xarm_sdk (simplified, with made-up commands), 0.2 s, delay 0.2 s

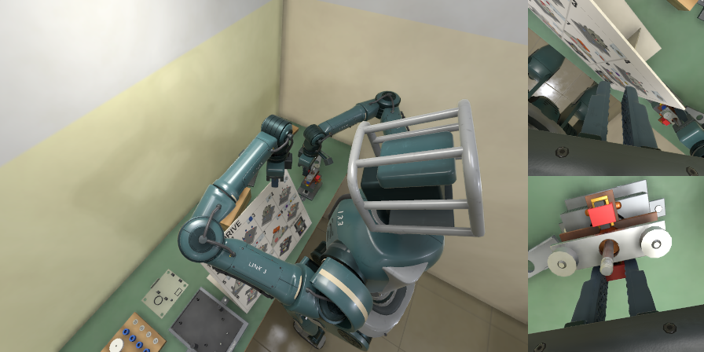R 373 -205 111, 0 0 -100, -14 99 0, 19. L 345 49 331, 0 0 -100, 62 -79 0, 14. Base. Camera 66 405 958, 40 -44 -80, -75 -66 -1
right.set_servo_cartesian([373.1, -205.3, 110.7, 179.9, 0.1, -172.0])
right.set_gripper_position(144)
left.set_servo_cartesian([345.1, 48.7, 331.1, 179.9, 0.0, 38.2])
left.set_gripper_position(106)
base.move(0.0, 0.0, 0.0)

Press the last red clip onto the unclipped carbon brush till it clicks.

right.set_servo_cartesian([373.3, -204.3, 108.0, 179.9, 0.1, -172.1])
right.set_gripper_position(0)
base.move(-0.1, 0.0, 0.0)
